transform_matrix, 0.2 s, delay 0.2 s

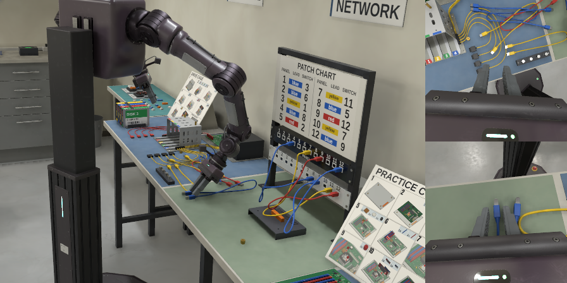R 179 -334 32, -56 32 -76, 49 87 0, 23. L 351 47 286, 28 -32 -90, -77 -64 -1, 23. Base. Camera -1177 -1419 805, 76 57 -31, 61 -79 4
right matrix: -0.666 0.487 -0.565 0.179 0.371 0.873 0.315 -0.334 0.647 0.000 -0.763 0.032; gripper: 0.023
left matrix: 0.579 -0.766 0.279 0.351 -0.695 -0.642 -0.323 0.047 0.426 -0.007 -0.905 0.286; gripper: 0.023
base: 0.000 0.000 0.000

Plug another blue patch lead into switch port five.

right matrix: -0.668 0.486 -0.563 0.179 0.372 0.874 0.314 -0.333 0.644 0.000 -0.765 0.018
